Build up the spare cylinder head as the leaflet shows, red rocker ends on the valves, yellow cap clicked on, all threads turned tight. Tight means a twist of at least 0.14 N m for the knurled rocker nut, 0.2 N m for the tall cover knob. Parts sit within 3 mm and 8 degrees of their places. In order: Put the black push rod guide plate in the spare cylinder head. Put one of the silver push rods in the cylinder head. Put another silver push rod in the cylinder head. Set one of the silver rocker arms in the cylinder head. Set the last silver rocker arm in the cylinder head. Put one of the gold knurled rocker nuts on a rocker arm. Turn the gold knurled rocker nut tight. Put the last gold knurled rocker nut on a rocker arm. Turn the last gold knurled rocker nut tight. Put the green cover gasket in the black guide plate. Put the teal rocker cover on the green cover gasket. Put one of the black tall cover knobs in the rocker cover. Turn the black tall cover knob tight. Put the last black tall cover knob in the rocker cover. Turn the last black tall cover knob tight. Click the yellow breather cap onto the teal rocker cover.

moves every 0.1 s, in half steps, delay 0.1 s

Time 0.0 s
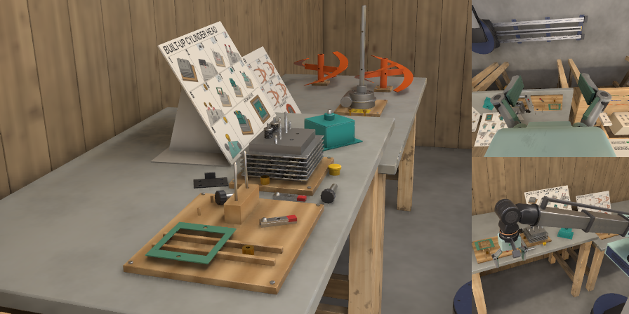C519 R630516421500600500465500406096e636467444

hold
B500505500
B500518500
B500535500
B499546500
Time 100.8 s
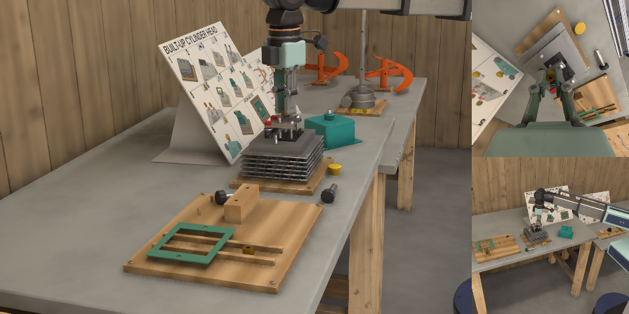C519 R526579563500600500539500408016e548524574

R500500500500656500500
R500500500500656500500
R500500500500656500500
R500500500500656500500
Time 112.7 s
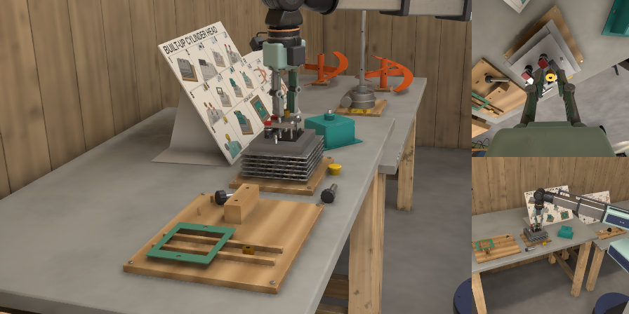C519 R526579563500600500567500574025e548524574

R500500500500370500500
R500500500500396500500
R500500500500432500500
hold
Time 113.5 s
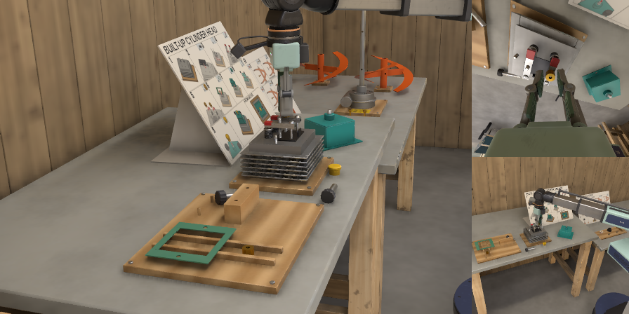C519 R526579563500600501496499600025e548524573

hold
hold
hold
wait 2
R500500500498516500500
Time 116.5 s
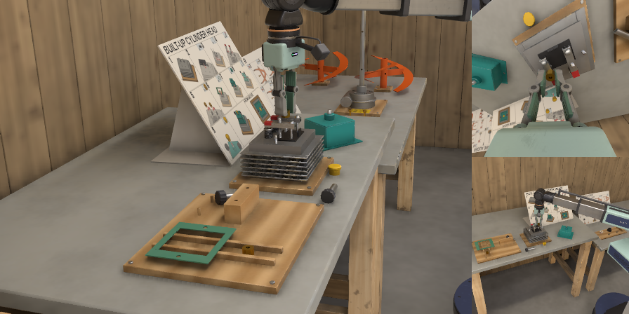C519 R526579563500600500419500442016e548524574

R500500500500640500500
R500500500502624500500
R500500500502600500500
R500500500500564500500
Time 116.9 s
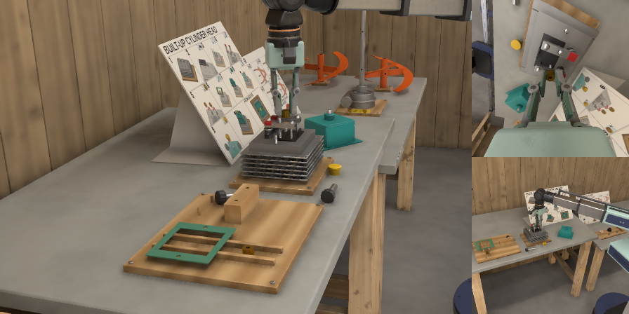C519 R526579563500600500400500506017e548524574

R500500500500534500500
hold
hold
hold
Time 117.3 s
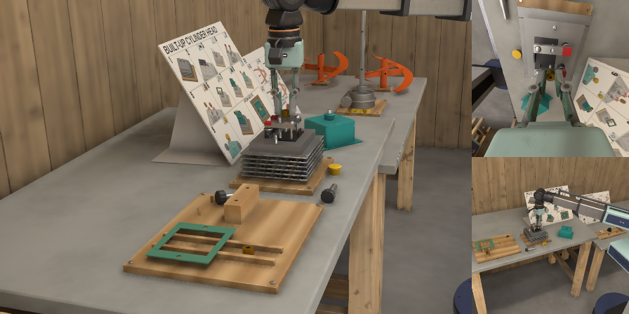C519 R526579563500600500402500521016e548524574

hold
R500500500500516500500
R500500500500534500500
R500500500500552500500
R500500500500560500500
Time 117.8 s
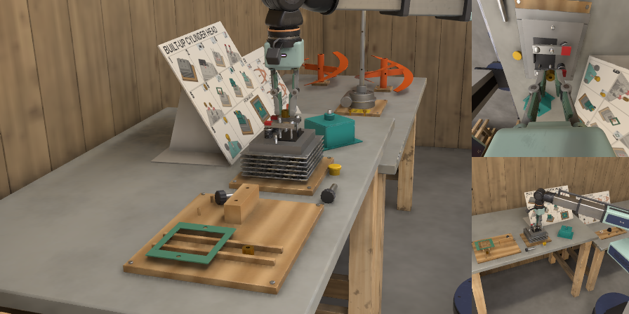C519 R526579563500600500405500530016e548524574

R500500500500548500500
R500500500500530500500
hold
hold
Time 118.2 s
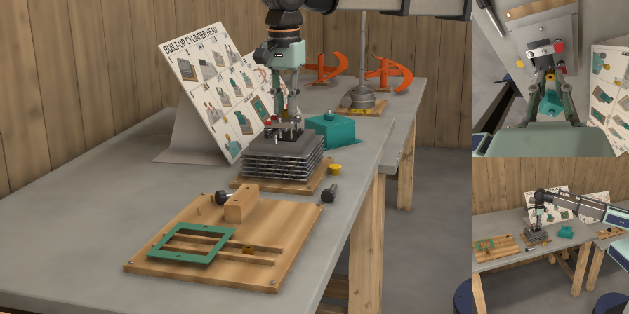C519 R526579563500600500414500552017e548524574

hold
hold
R500498500500502500510
R500498500500502500509
hold
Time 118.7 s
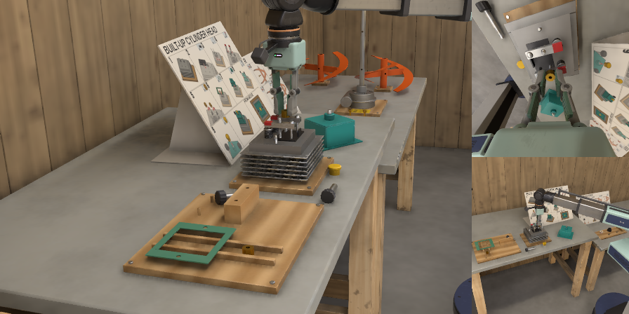C519 R526579563500600500415500553017e548524574

hold
hold
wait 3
R500492500
R500484500
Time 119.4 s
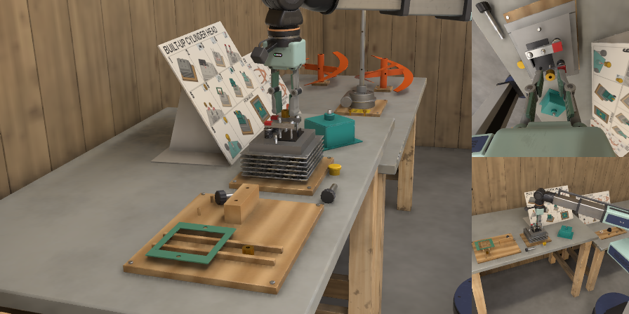C519 R526579563500600500415500553026e548524574

R500470500
R500462500
R500460500
R500466500
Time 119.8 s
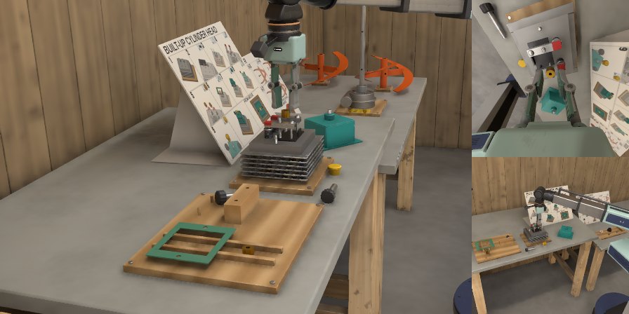C519 R526574563500600500415500553026e548520574

R500478500
hold
hold
hold
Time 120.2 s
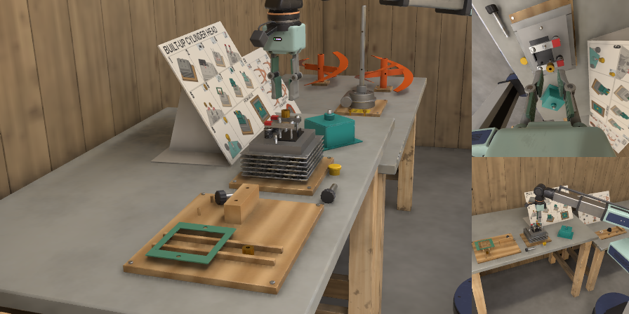C519 R526571563500600500415500553026e548517574

hold
B500501500
B500509500
B500524500
B500540500
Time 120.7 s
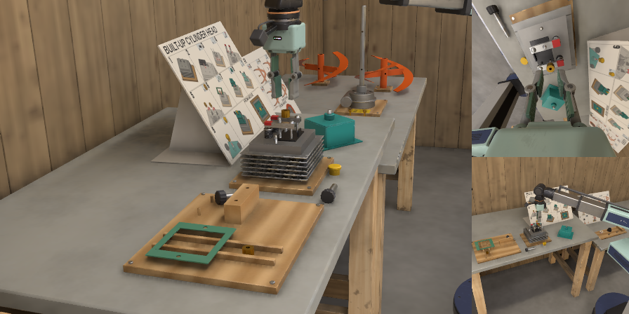C519 R525570561500600500415500553026e547517570

B499550501
B499553501
B500547500
B500535500
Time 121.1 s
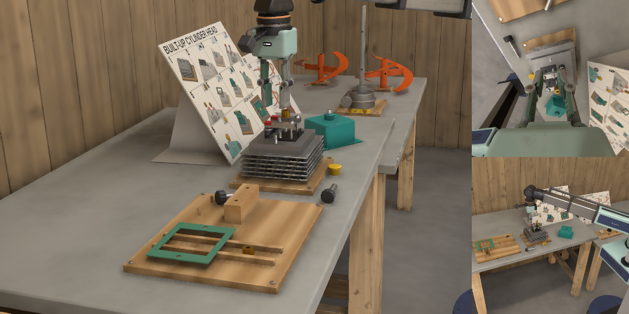C519 R519570543500600500415500553026e541517554

B500519500
hold
hold
hold
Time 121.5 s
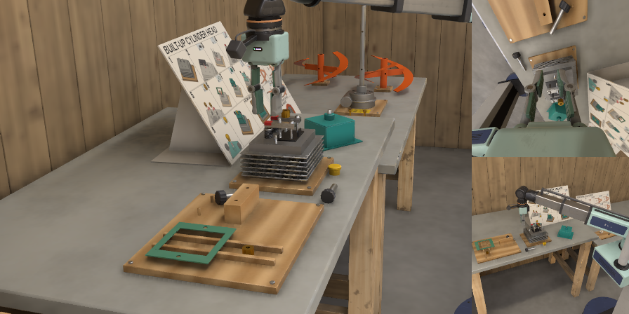C519 R515571534500600500415500553026e538517545

hold
hold
hold
R499502492500490500504
R497506484500478500500
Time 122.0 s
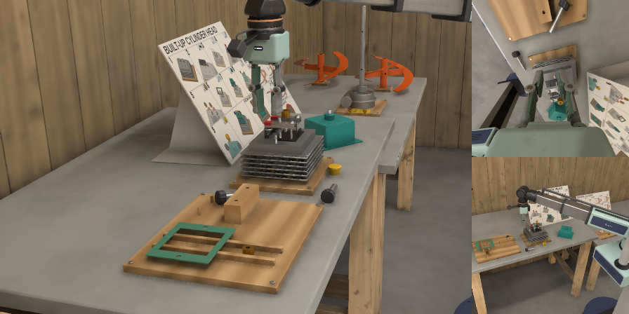C519 R516571534500600500415500553026e538517545

R496510468500456500500
R492516452500436500500
R489520437500414500500
R488524427500400500500
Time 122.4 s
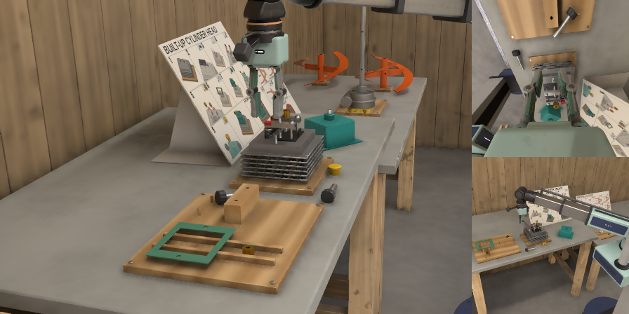C519 R515572529500600500405500531030e536519539

R488526419500390500500
R488528417500386500500
R488528415498384500500
R488526415498384500500
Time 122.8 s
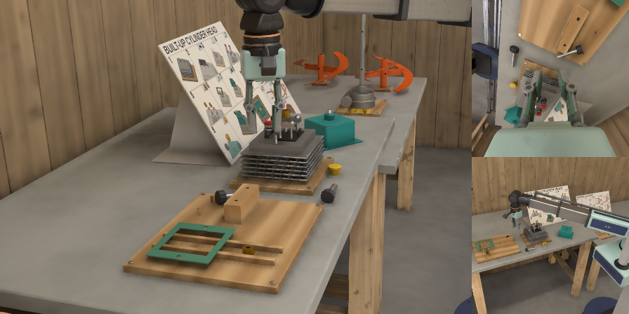C519 R513576516500600501404500474030e534522527

R486526417498384500500
R488528415500384500500
R488528417500384500500
R488528415500384500500
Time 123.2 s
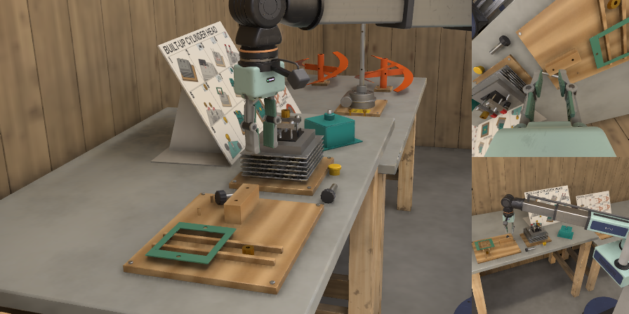C519 R511580505500600500431500427030e532525519

R488526415500384500500
R486526417500384500500
R488528415500382500500
R488528417498382500500
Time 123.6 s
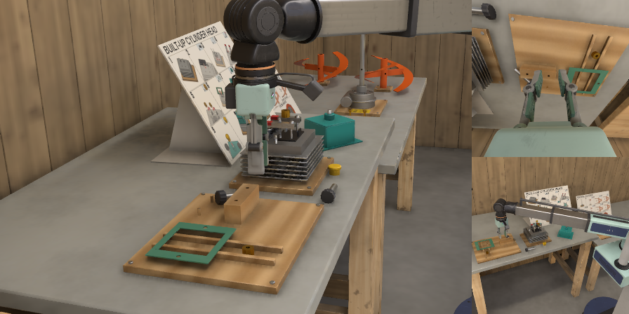C519 R509585490500600501495501400030e529530503

R488530417498384500500
R488530415500384500500
R486532417500384500500
R486536419500388500500
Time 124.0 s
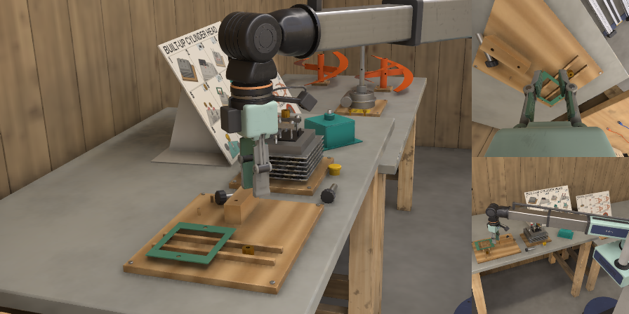C519 R508589479500600500548500412030e527533494

R488540427500400500500
R491542438500416500500
R495536458500440500500
R496528474500462500500
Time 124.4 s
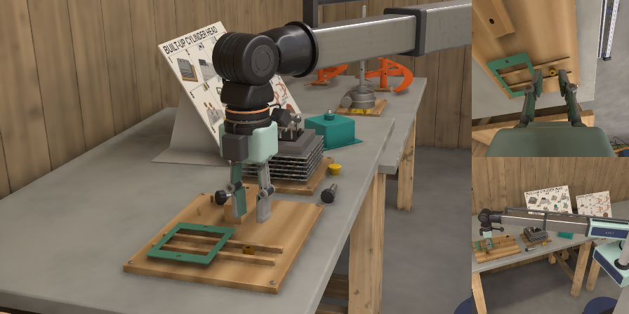C519 R506595466500600501589500455030e524539481

R499518486
hold
hold
hold
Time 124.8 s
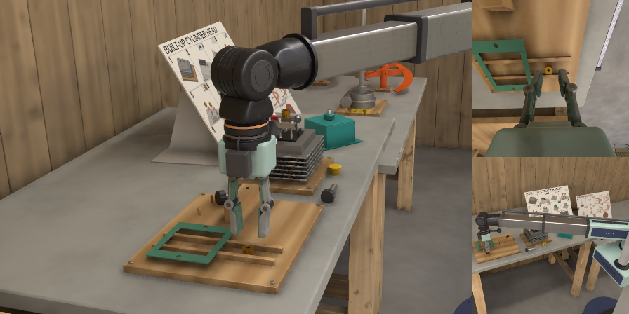C519 R505598463500600501594500466030e524541480

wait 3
R498504502
R498510502
R496518504
R496526504
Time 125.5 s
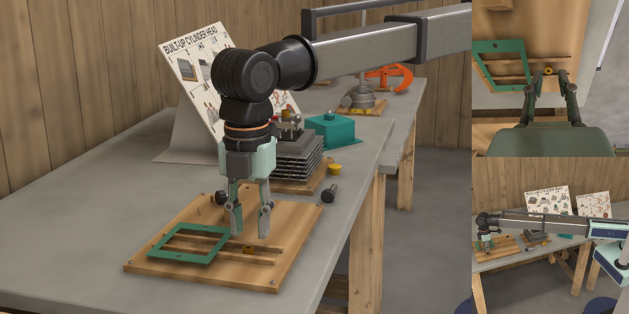C519 R505599464500600500594500466030e524542480

R496530504
R496530504
R498526502
R498518500
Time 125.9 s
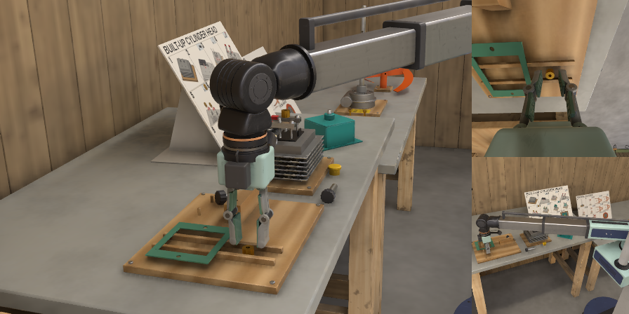C519 R505604464500600501594500466030e523546480

R500512500
hold
hold
R500500500500500500470
